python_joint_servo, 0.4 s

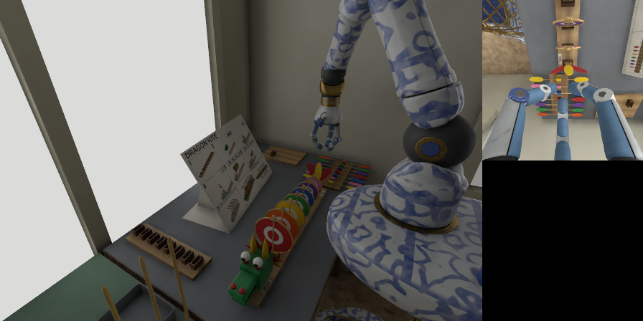R joints 11 24 -37 120 20 42 -30, 336 -265 209, -2 -1 -100, 85 -52 -1, 21, tips 0 -19 146, 16 9 146, -16 10 146. Torso joints 574. Base. Camera 129 588 592, 50 -73 -46, -84 -54 -4
arm.servo_j([0.200, 0.424, -0.651, 2.102, 0.345, 0.731, -0.522])
arm.gripper.move(0.021)
arm.move_thumb(0.000, -0.019, 0.146)
arm.move_index(0.016, 0.009, 0.146)
arm.move_middle(-0.016, 0.010, 0.146)
torso.move(0.574)
base.move(0.000, 0.000, 0.000)

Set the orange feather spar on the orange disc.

arm.servo_j([0.200, 0.426, -0.650, 2.099, 0.346, 0.732, -0.522])
arm.gripper.move(0.022)
arm.move_middle(-0.016, 0.009, 0.146)
base.move(-0.055, -0.029, -0.002)
